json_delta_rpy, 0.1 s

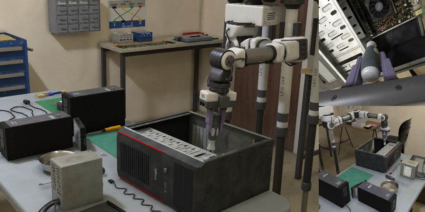R 742 308 241, 7 -3 -100, -96 28 -8, 31. Base. Camera 1837 1256 731, -64 -71 -28, -75 67 1

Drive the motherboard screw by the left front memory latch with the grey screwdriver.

{"arm": {"position": {"x": -0.8, "y": -0.4, "z": 0.0}, "rotation": {"roll": -1.0, "pitch": 0.2, "yaw": 12.6}, "grip": 0.20}}
